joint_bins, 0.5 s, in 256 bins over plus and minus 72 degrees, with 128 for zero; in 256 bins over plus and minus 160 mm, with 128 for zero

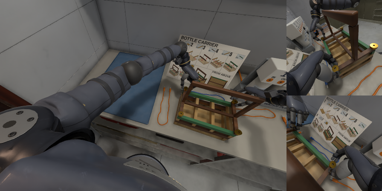R joints 36 37 -17 79 64 -75 -10, 614 -295 134, -10 25 -96, 92 39 0, 28, tips 15 25 124, 23 68 125, 6 67 125, -10 40 65, -22 39 59. L joints 70 0 -60 32 95 -84 -61, 594 -29 135, -28 0 -96, 2 100 -1, 18, tips 16 -30 124, 24 -63 125, 6 -64 125, -10 -43 56, -22 -42 50. Torso joints 743. Base. Head 25 55. Camera 116 30 643, 52 24 -82, 42 -91 0

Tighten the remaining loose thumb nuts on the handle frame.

127 128 129 129 127 129 131 15 128 132 128 128 127 128 128 127 128 128 128 128 128 128 128 128 128 128 128 128 128 128 9 127 128 128 128 128 128 128 128 128 128 128 128 128 128 128 128 128 128 128 128 128
